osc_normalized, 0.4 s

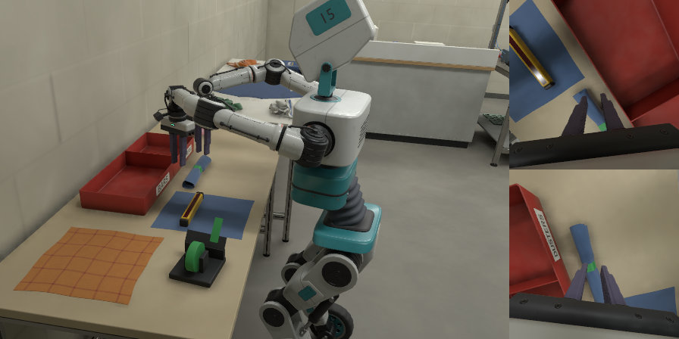R 552 -56 103, 0 0 -100, -98 20 0, 30. L 581 81 102, 0 0 -100, 98 -20 0, 31. Base. Camera -213 1371 770, 32 -85 -42, -93 -37 5

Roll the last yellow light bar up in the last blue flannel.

[0.001, 0.009, 0.000, 0.000, 0.000, 0.000, 0.53, 0.000, 0.007, 0.000, 0.000, 0.000, 0.000, 0.52, 0.000, 0.000, 0.300]
